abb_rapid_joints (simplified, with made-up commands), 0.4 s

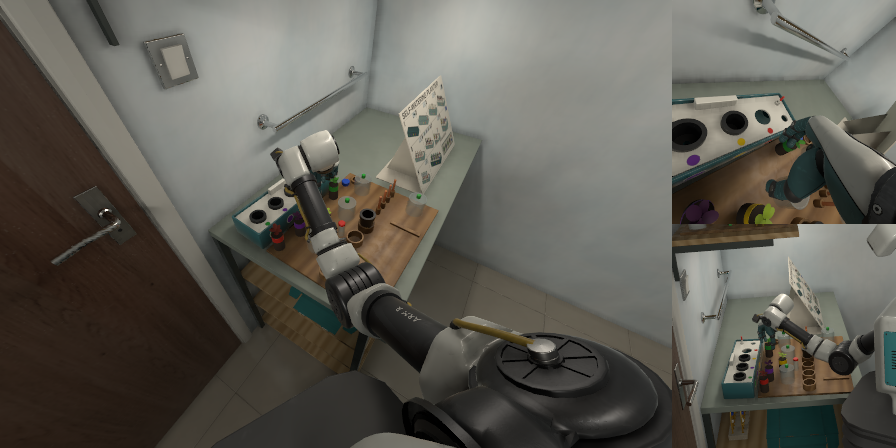R joints 44 1 76 -17 -83 25, 642 -292 120, 2 -2 -100, 87 -48 3, 60, tips 16 9 124, 24 84 126, 6 84 126, -10 40 65, -22 39 59. Torso joints 324. Base. Head -28 45. Camera 89 -41 623, 59 -33 -74, -47 -88 2
MoveAbsJ [44.0,1.1,76.4,-17.2,-82.9,25.0], v10, fine, tool0;
g_MoveTo 59.7;
Set_thumb [15.6,9.4,124.3];
Set_index [24.2,84.4,125.8];
Set_middle [6.0,83.8,125.6];
Set_ring [-9.8,40.4,65.3];
Set_little [-21.7,39.5,58.9];
Set_torso [324.4];
Set_base [0.0,0.0,0.0];
Set_head [-28.0,45.1];

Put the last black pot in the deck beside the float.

MoveAbsJ [30.1,16.8,99.7,3.9,-90.0,18.7], v300, fine, tool0;
g_MoveTo 59.5;
Set_thumb [15.5,9.2,124.3];
Set_index [24.2,84.2,125.8];
Set_middle [6.0,83.7,125.6];
Set_ring [-9.8,40.5,65.6];
Set_little [-21.1,39.3,58.2];
Set_base [0.1,0.1,0.0];
